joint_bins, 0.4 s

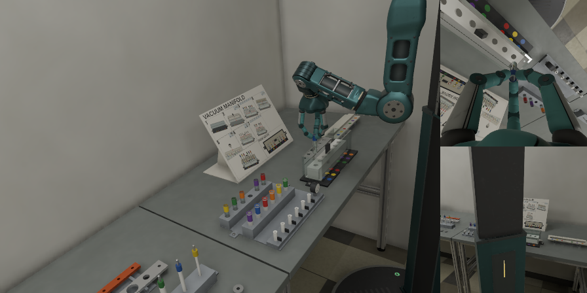R joints 30 -6 123 -44 -112 -108, 260 -184 179, 0 0 -100, 51 86 0, 10, tips 0 -15 152, 11 6 151, -11 6 151. Torso joints 828. Base. Camera 539 899 674, 5 -91 -41, -99 2 -15

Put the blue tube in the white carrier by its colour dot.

131 128 102 132 128 165 0 128 128 128 128 128 128 128 128 128 128 128 128 128
